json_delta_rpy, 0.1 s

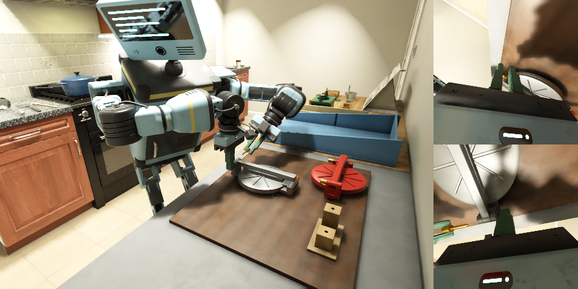R 470 21 66, 0 0 -100, 38 -92 0, 0. L 424 140 76, -11 -67 -73, 83 34 -44, 13. Base. Camera 1063 -402 452, -78 49 -39, 54 84 -3

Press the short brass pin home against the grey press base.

{"left": {"position": {"x": 0.7, "y": -1.4, "z": -3.5}, "grip": 0.00}}
